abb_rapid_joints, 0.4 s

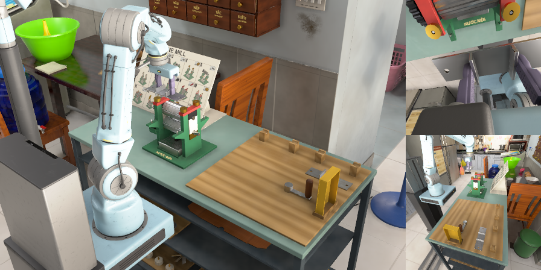R joints 16 10 46 110 -29 75 12, 421 160 290, 0 0 -100, -2 -100 0, 51. Torso joints 544. Base. Camera -562 -893 955, 64 57 -52, 65 -76 -3
MoveAbsJ [16.3,9.6,45.7,109.6,-28.9,75.2,12.4], vmax, fine, tool0;
g_MoveTo 51.2;
Set_torso [543.5];
Set_base [0.0,0.0,0.0];

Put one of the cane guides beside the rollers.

MoveAbsJ [9.3,16.0,44.2,117.6,-30.6,60.0,27.8], vmax, fine, tool0;
g_MoveTo 41.8;
Set_base [0.0,0.2,0.0];
